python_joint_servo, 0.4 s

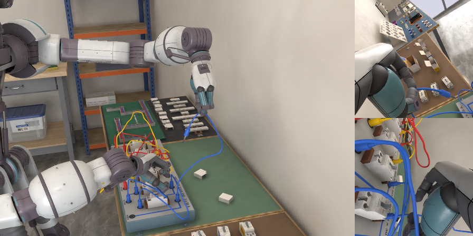R joints 40 42 -45 105 80 -38 -82, 677 -62 129, 68 27 -68, -20 96 19, 15, tips 26 33 133, 26 82 135, 9 55 95. L joints 87 25 -66 78 85 -69 -12, 789 -32 379, 2 -3 -100, -48 88 -4, 0, tips 24 -49 134, 28 -65 136, 9 -56 79. Torso joints 568. Base. Camera 1005 -1167 843, -24 89 -38, 97 24 -4
right.servo_j([0.690, 0.740, -0.785, 1.835, 1.393, -0.669, -1.432])
right.gripper.move(0.015)
right.move_thumb(0.026, 0.033, 0.133)
right.move_index(0.026, 0.082, 0.135)
right.move_middle(0.009, 0.055, 0.095)
left.servo_j([1.524, 0.439, -1.151, 1.367, 1.488, -1.209, -0.213])
left.gripper.move(0.000)
left.move_thumb(0.024, -0.049, 0.134)
left.move_index(0.028, -0.065, 0.136)
left.move_middle(0.009, -0.056, 0.079)
torso.move(0.568)
base.move(0.000, 0.000, 0.000)

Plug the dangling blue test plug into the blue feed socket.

right.servo_j([0.830, 0.785, -0.755, 1.883, 1.563, -0.841, -1.444])
right.gripper.move(0.012)
right.move_thumb(0.024, 0.035, 0.134)
right.move_index(0.026, 0.081, 0.134)
right.move_middle(0.009, 0.054, 0.094)
left.move_thumb(0.029, -0.072, 0.119)
left.move_index(0.033, -0.044, 0.120)
